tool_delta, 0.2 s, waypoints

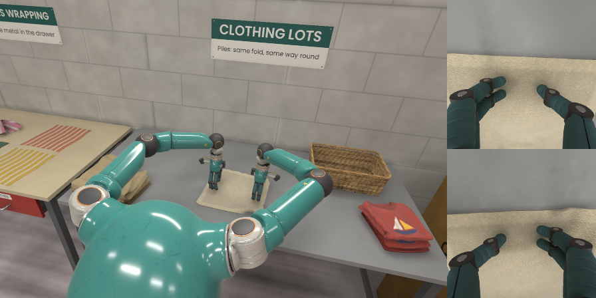R 193 808 934, -3 100 0, -30 -1 -95, 47, tips 0 -33 145, 12 31 147, -12 31 146. L 0 805 998, 3 100 -1, 30 0 95, 48, tips 0 33 146, 12 -32 146, -12 -32 146. Base. Camera 828, 2 52 85, 100 -4 0

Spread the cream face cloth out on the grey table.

R500500503500500500501t500500500i500500500m500499500 L500500503500500500499t500500500i500500500m500500500 B500500500
